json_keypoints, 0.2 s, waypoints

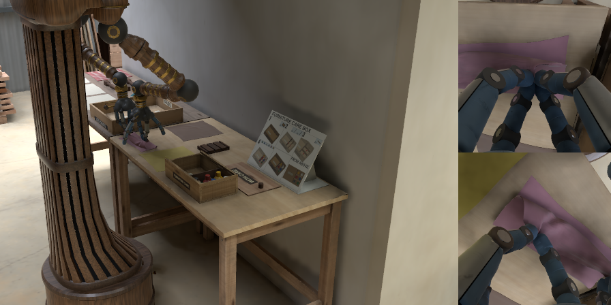R 351 89 911, 5 0 -100, 0 100 0, 0, tips 0 -8 180, 116 0 177, 0 11 181, -116 0 177. L 332 259 911, 3 -21 -98, -71 68 -17, 1, tips 0 12 179, 13 -1 179, 1 -8 182, -10 1 181. Base. Camera -840 -2602 2045, 50 77 -39, 84 -54 1
{"right": {"points": [345.2, 88.7, 1031.0, 350.7, 78.6, 911.1, 350.6, 98.6, 911.1], "thumb": [0.0, -8.1, 180.4], "index": [116.1, 0.0, 176.7], "middle": [0.1, 10.7, 181.0], "ring": [-115.8, -0.3, 177.3]}, "left": {"points": [328.6, 284.3, 1028.0, 324.8, 266.6, 908.9, 339.7, 252.4, 912.4], "thumb": [0.0, 12.4, 178.6], "index": [13.4, -1.2, 178.5], "middle": [1.4, -8.0, 181.8], "ring": [-9.8, 1.1, 180.8]}, "base": [0.0, 0.0, 0.000]}

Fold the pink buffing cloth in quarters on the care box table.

{"right": {"points": [344.9, 89.8, 1030.8, 362.8, 79.5, 912.1, 362.8, 99.5, 912.1], "thumb": [0.0, 0.8, 175.6], "index": [115.7, 0.0, 176.9], "middle": [0.0, -2.9, 173.5], "ring": [-116.2, -0.3, 176.8]}, "left": {"points": [325.3, 284.2, 1027.8, 331.4, 266.3, 908.8, 345.5, 252.8, 913.3], "thumb": [0.0, 3.6, 173.7], "index": [-0.2, 0.0, 170.6], "middle": [-0.5, 10.9, 170.8], "ring": [7.8, 0.0, 170.2]}}
